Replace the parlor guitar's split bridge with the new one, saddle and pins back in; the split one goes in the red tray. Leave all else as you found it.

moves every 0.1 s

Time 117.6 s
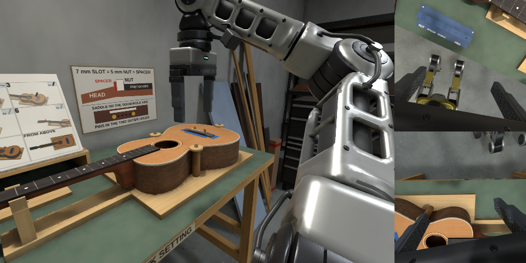C516 R499521353500600500451500413110e559499329 L431509287500600500550500587110e442488225 E439517

hold
R500498500 L500498500
R500493500e500493500 L500493500e500493500
R500487500e500486500 L500487500e499485499
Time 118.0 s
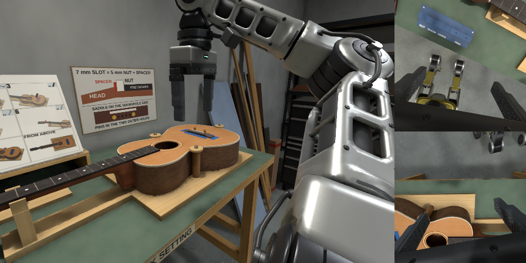C517 R499520353500600500451500413110e559500329 L432508287500600500550500587110e442489225 E439517

R500481500e500481500 L500481500e500480500
R500476500e499478499 L500476500e504480503
R500474500e498476499 L500474500e507479504
R500478500e499478499 L500477500e504479502
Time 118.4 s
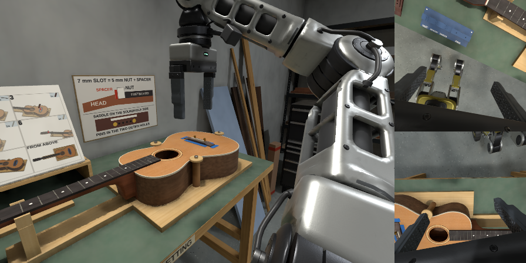C516 R499519353500600500451500413110e558499329 L431507287500600500550500587110e444489226 E439517

R500480500e500480500 L500480500e500479500
R500480500e500480500 L500481500e499480500
R500480500e500480500 L500480500e501480500
R500480500e500480500 L500479500e501480500
